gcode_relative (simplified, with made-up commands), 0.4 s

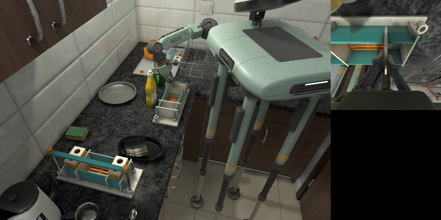R 399 273 104, -23 -41 -88, 88 -48 0, 4. Base. Camera -719 579 907, 74 -17 -65, -22 -98 0

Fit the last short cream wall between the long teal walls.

G91 G1 X-0.1 Y0.1 Z-10.4 A0.0 B0.0 C0.0 S0.0
